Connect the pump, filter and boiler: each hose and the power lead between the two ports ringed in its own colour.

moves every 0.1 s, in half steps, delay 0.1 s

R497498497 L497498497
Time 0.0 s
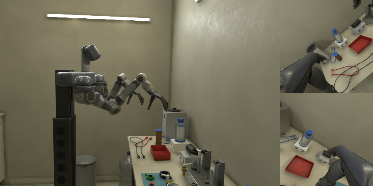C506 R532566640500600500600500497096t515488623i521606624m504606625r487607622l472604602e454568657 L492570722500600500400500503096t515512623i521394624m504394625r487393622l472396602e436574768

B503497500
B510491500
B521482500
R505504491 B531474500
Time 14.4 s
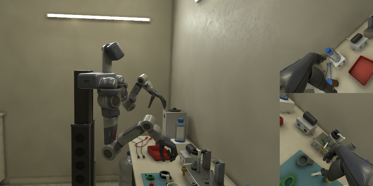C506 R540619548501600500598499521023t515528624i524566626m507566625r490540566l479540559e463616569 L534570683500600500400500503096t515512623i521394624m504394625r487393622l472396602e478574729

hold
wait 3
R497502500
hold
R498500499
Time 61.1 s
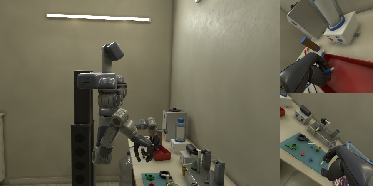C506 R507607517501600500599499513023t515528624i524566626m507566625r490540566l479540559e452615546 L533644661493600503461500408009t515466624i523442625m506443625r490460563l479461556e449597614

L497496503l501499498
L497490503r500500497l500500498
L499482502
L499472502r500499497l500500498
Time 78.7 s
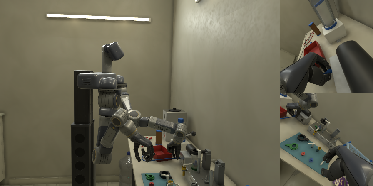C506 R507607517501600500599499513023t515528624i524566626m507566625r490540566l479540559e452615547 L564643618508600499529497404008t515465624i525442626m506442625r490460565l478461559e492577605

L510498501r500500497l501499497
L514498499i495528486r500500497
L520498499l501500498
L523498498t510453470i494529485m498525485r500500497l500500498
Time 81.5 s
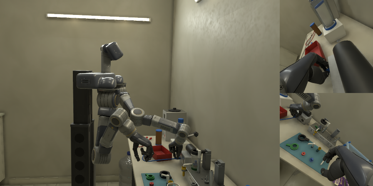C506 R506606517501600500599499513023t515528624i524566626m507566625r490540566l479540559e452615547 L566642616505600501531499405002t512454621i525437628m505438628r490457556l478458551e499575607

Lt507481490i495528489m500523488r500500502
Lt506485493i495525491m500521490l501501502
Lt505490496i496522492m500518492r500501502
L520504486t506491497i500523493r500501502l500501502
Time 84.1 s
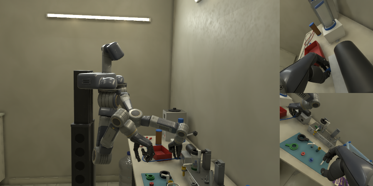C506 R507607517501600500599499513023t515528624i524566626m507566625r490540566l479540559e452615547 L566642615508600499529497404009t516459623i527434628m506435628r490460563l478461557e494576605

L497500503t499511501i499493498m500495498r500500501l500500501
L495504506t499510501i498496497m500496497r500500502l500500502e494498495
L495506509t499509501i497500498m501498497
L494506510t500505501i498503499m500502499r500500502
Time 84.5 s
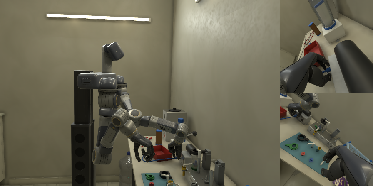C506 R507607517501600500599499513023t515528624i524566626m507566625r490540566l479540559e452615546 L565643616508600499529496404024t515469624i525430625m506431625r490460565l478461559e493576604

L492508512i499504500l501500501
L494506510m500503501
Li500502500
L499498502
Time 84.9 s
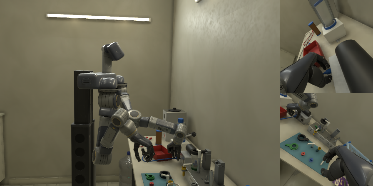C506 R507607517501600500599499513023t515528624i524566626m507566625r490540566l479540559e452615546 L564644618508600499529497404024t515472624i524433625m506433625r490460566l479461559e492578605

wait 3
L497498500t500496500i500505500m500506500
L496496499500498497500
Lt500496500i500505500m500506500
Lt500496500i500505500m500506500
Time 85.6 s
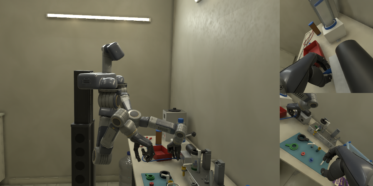C506 R507607517501600500599499513023t515528624i524566626m507566625r490540566l479540559e452615546 L564644618509600499530496405017t515469624i524437625m506438626r490460566l479461559e492577604

Lt500496500i500505500m500504499
Lt500498500i500504500m500501499
L500500503t502482493i498509496m499510495r500500499l500500499
L503500503t504464482i497517492m498518490r500500497l500500497
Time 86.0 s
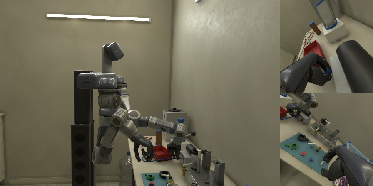C506 R507607517501600500599499513023t515528624i524566626m507566625r490540566l479540559e452615546 L564643618509600499530496405012t515468625i524441626m507441626r490460566l479461559e491578604

L506498502t507452470i495526487m498526485
L511496502r500500497
L513498500r500500497l501499498
L518498500m500526485l501499498
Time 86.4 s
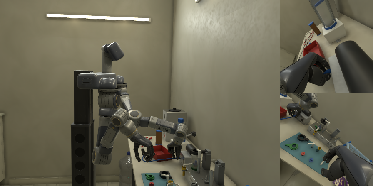C506 R506607517501600500599499513023t515528624i524566626m507566625r490540566l479540559e452615546 L565644617508600499530497405007t512464623i524442625m505442626r490460563l479461557e494577605

L521498500t510454471i495526487m499527484r500500497l501499498
L524498500500502497500i495527487r500500497l500500498
L525496498
L527496497m498529483r500499497l500500498
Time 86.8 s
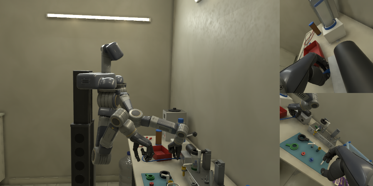C506 R506607517501600500599499513023t515528624i524566626m507566625r490540566l479540559e452615546 L566644617507600499530497405007t511462623i524441626m506441626r490460559l479460554e496576606

L525496495
L525496492
Li494529486r499499499l500499499
hold
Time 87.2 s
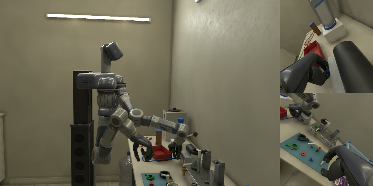C506 R506606517501600500599499514023t515528624i524566626m507566625r490540566l479540559e452615546 L566643617507600500531498405006t511461623i524440626m506440627r490459557l479460552e497576606

hold
Lt511456471r500499499l500499499
L526494494
L526492494
L526490494
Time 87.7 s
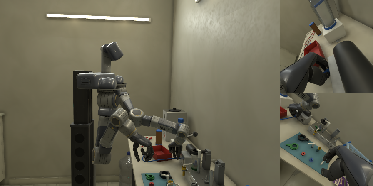C506 R506606517501600500599499513023t515528624i524566626m507566625r490540566l479540559e452615546 L566643617506600500531498405006t512461623i525439627m506439627r490458556l478458551e497576606

hold
hold
L525492492
L526492491
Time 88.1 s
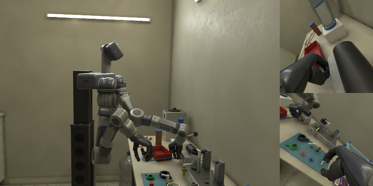C506 R506606517501600500599499513023t515528624i524566626m507566625r490540566l479540559e452615546 L566643617506600500531498405006t512460623i525439627m506439627r490457556l478458551e497576606

L528494489
L529494488
Li493532485m498532481r500499500
hold
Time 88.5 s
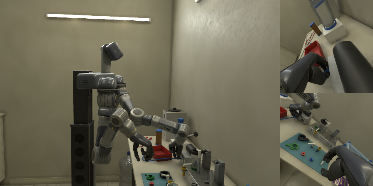C506 R506606517501600500599499514023t515528624i524566626m507566625r490540566l479540559e452615546 L566643616506600500532498405006t512459622i525438627m506438628r490457556l478458551e498575607

L528492489
hold
hold
L511494494
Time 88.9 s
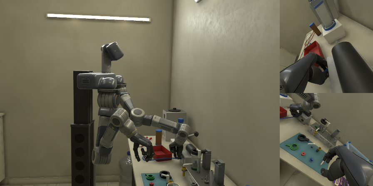C506 R506606517501600500599499513023t515528624i524566626m507566625r490540566l479540559e452615546 L567643616507600500531498405006t512458622i524437627m506437628r490457556l478458551e498575607

L503496497
L497496497
L493496499
L493496499
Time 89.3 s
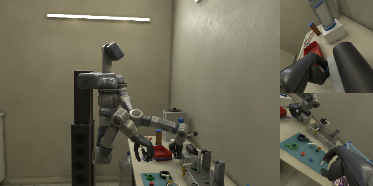C506 R507607517500600500599500513023t515528624i524566626m507566625r490540566l479540559e452615546 L567643617508600500530497405006t513459622i525438627m506438628r490457556l478458551e495576605

hold
hold
L497498500t508461476i494530487m498530483r500500501l500500501
L500498500t504479490i496517493m499517490r500500503
Lt502503500i499501498m500501496r500504506l501502505
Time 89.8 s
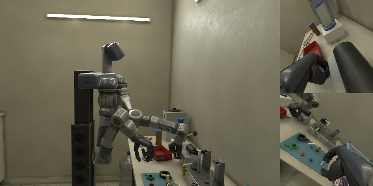C506 R507607517501600500599499513023t515528624i524566626m507566625r490540566l479540559e452615546 L567643617509600499529497405006t513460623i525438627m506439628r490457556l478458551e494577605

Lt502512501i500495498m500495497r500503508l501503507
Lt502513502m500495498l501502506
L497494500t502513502i500496499m500496499r500500504l500501504
L485478505500498500500t500505501i500499500r500500502
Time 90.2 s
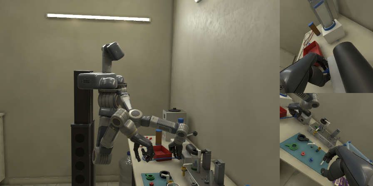C506 R507607517501600500599499513023t515528624i524566626m507566625r490540566l479540559e452615546 L567643617509600499529496404019t515469624i524435626m506435625r490460564l479461557e494577605

L473460513500494500500t499500500m500500501e472490481
L458452530501484498500t499498499i500501500m500501500
L444450552503472500500t500498500
L440462573503462500500
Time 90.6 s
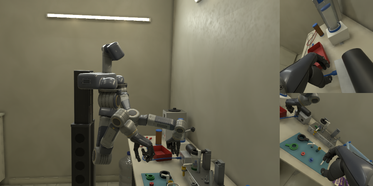C506 R507607517501600500599499513023t515528624i524566626m507566625r490540566l479540559e452615546 L561635619510600500535497406025t515473625i524433625m507433625r490460566l478461559e488576602

L441478587503456500500e483506498
L442490592503452500500e494504500
L443496594503450500500e507488495
L445500595503452503500e521472491
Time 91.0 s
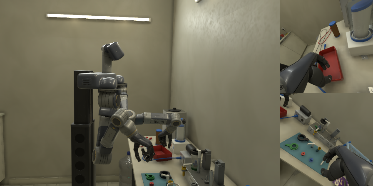C506 R507607517501600500599499513023t515528624i524566626m507566625r490540566l479540559e452615547 L548630637510599504563498422023t515472625i524434625m506434625r490460566l478461559e483577601

L445500595503452503500e530474496
L445504595504452501500e535492509
L445506595504452501500e538506520
L446512593502452501500e546514529
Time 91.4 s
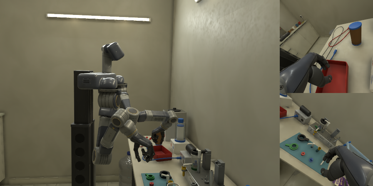C506 R507607517501600500599499513023t515528624i524566626m507566625r490540566l479540559e452615546 L534630660505599510589500454023t515472625i524434625m506434625r490460566l478461559e491573602

L447516592502452501500e552516534
L452520583503458503500e551516539
L457524571503464503500e545516539
L468530552502472501500
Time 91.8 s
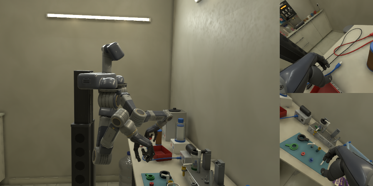C506 R507607517501600500599499514023t515528624i524566626m507566625r490540566l479540559e452615546 L524633677501599512599501483023t515472625i524434625m506434625r490460566l478461559e499576608

L477534539500482500500
L487530521500490500500
L493522508
L497510503
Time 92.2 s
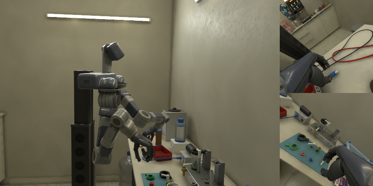C506 R507607517501600500599499513023t515528624i524566626m507566625r490540566l479540559e452615546 L519640685498599513600502499023t515472625i524434625m506434625r490460566l478461559e505579614

hold
hold
L500506500507500501500
L503516500514498502500
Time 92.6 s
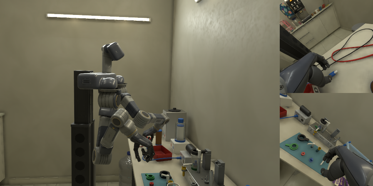C506 R507607517501600500599499513023t515528624i524566626m507566625r490540566l479540559e452615546 L518642686498599513600502499023t515472625i524434625m506434625r490460566l478461559e504581614

L501526498516498503500
L501532498513498503500
L500532500
L499530502
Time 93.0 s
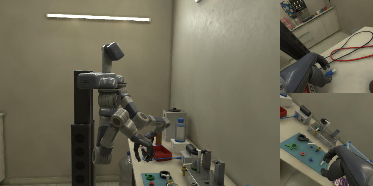C506 R507607517501600500599499513023t515528624i524566626m507566625r490540566l479540559e452615546 L519648686495597524600505501023t515472625i524434625m506434625r490460566l478461559e501584615

L497522503500500500500
L499514502
hold
hold
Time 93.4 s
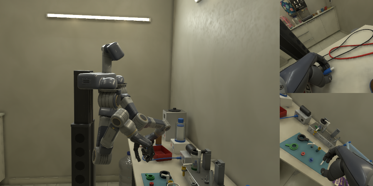C506 R507607517501600500599499513023t515528624i524566626m507566625r490540566l479540559e452615546 L519651686495597524600505501023t515472624i524434625m506434625r490460566l478461559e501585616

Lt499501500m500500501
hold
Lt499497500i500504500m500503501
Lt499496500i500505500m500504501
Li500505500
Lt499495500i500505500m500505500
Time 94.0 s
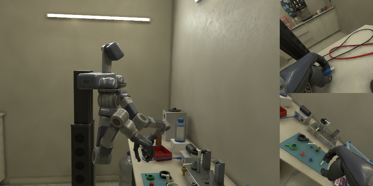C506 R507607517501600500599499513023t515528624i524566626m507566625r490540566l479540559e452615546 L519651686495597524600505501020t516471625i524437625m507436625r490460566l478461559e501585616

Lt499495500i500505500m500505500
Li500505500
L499510502t500498499i499501499m499500500
Lt501488496i498506498m499504498r500500499l501500499
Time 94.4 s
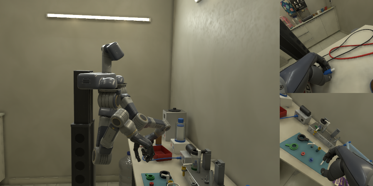C506 R507607517501600500599499513023t515528624i524566626m507566625r490540566l479540559e452615546 L519651686495597524600505501013t515468625i524441626m507439625r490460566l478461559e501585616

Lt502478492i497510496m499509496r500500497l501499498
Lt503471488i497514495m499512495l501499497
Li498514494r500500497
Li498515494r500500497l500500498
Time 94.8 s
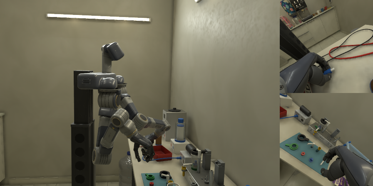C506 R507607517501600500599499513023t515528624i524566626m507566625r490540566l479540559e452615546 L519651686495597524600505501010t515466624i523441626m506440624r490460563l479460557e501585616

L499506502t502474489r500500497l500500498
L499502502r500500497l500500498
L499494502
L499482502r500499497l500499498e504488493
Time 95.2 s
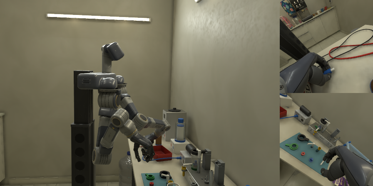C506 R507607517501600500599499513023t515528624i524566626m507566625r490540566l479540559e452615546 L519651686495597524600505501010t515466624i523441625m506440624r490460560l479460554e501585616

L497470500t502477491i498513495m500510496l500499498
L497470500t502482494i498510497m500508497l500499498
L497474500i498510496r500499498l500499498
L499484502
